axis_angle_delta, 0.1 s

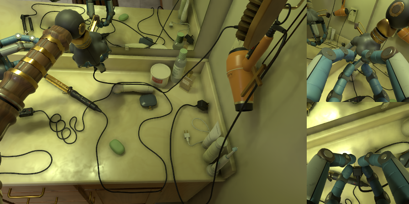R 839 123 184, 41 -1 -91, -64 -72 -28, 20, tips 0 -19 175, 13 0 172, 5 20 176, -23 -5 176. L 713 259 305, 71 -71 3, -34 -30 89, 29, tips 0 24 179, 24 0 179, 0 -24 179, -24 0 179. Base. Camera 266 -212 852, 56 8 -82, 28 -96 10

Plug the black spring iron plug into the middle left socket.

right position: -0.2 -2.9 3.7; rotation: -0.10 -0.11 -0.99 9.1; gripper: 0.5; thumb: 0.0 0.1 0.0; index: -0.1 0.0 0.1; middle: -0.5 -0.7 -0.3; ring: 0.8 0.5 -0.4
left position: 0.6 -2.7 -0.4; rotation: 0.14 -0.81 0.58 4.1; gripper: 3.0; thumb: 0.0 0.0 0.0; index: 0.0 0.0 0.0; middle: 0.0 0.0 0.0; ring: -0.1 0.0 0.0
base: 0.0 0.0 0.0
